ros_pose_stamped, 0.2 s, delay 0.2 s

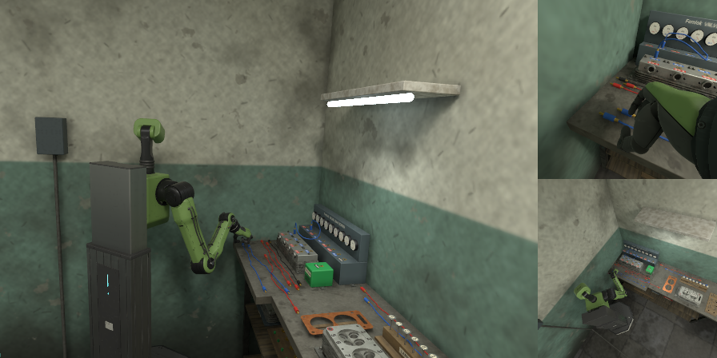R 516 -237 835, 32 27 -91, 70 -71 3, 14, tips 17 27 107, 17 68 108, 6 43 74, -10 40 66. Base. Camera -1103 -1177 1513, 89 43 -16, 45 -89 5
pose: {position: {x: 0.5161, y: -0.2371, z: 0.8354}, orientation: {x: -0.903, y: -0.374, z: -0.203, w: 0.067}}
gripper: {position: 0.0139}
thumb: {thumb_x: 0.0171, thumb_y: 0.0267, thumb_z: 0.1069}
index: {index_x: 0.0171, index_y: 0.0679, index_z: 0.1077}
middle: {middle_x: 0.0064, middle_y: 0.0434, middle_z: 0.0744}
ring: {ring_x: -0.0099, ring_y: 0.0403, ring_z: 0.0658}
base: {forward: 0.0000, left: 0.0000, turn_left: 0.000}

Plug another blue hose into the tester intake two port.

pose: {position: {x: 0.5252, y: -0.2336, z: 0.8325}, orientation: {x: -0.902, y: -0.373, z: -0.204, w: 0.071}}
gripper: {position: 0.0142}
thumb: {thumb_x: 0.0171, thumb_y: 0.0266, thumb_z: 0.1069}
index: {index_x: 0.0170, index_y: 0.0680, index_z: 0.1077}
middle: {middle_x: 0.0064, middle_y: 0.0435, middle_z: 0.0747}
ring: {ring_x: -0.0099, ring_y: 0.0403, ring_z: 0.0659}
